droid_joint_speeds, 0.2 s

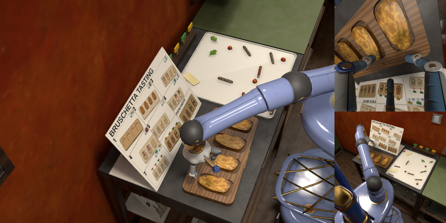R joints -54 66 -14 39 3 85 12, 486 427 81, 2 -24 -97, 83 55 -12, 75, tips 0 -45 146, 40 22 146, -39 23 146. Torso joints 505. Base. Camera 186 1116 1309, 31 -54 -78, -90 -43 -7

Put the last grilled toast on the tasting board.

[-0.01, 0.08, 0.01, 0.10, 0.00, -0.18, 0.02, 0.48, 0.000, 0.000, 0.000, 0.000, 0.000, 0.000, 0.000, 0.000, 0.000, 0.000, 0.000, 0.000, 0.00]
